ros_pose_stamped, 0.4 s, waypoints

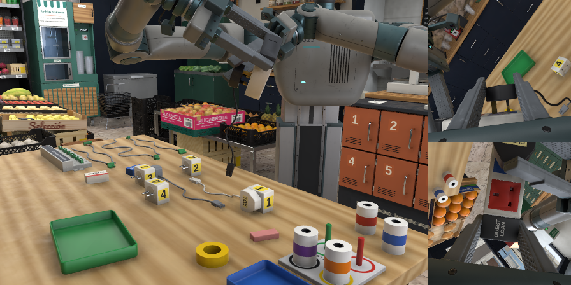R 595 -213 358, -19 84 -50, -65 27 71, 55. L 511 -288 320, 54 -72 -43, -75 -19 -63, 47. Camera 1394 -271 364, -97 -6 -23, -6 100 0
right_pose: {position: {x: 0.5954, y: -0.2130, z: 0.3584}, orientation: {x: -0.352, y: 0.792, z: 0.490, w: 0.096}}
right_gripper: {position: 0.0553}
left_pose: {position: {x: 0.5107, y: -0.2885, z: 0.3203}, orientation: {x: 0.560, y: -0.633, z: 0.532, w: 0.042}}
left_gripper: {position: 0.0467}

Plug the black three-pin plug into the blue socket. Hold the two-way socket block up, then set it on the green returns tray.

right_pose: {position: {x: 0.5963, y: -0.2141, z: 0.3597}, orientation: {x: -0.352, y: 0.792, z: 0.490, w: 0.095}}
right_gripper: {position: 0.0453}
left_pose: {position: {x: 0.5121, y: -0.2782, z: 0.3163}, orientation: {x: 0.563, y: -0.635, z: 0.528, w: 0.043}}
left_gripper: {position: 0.0370}
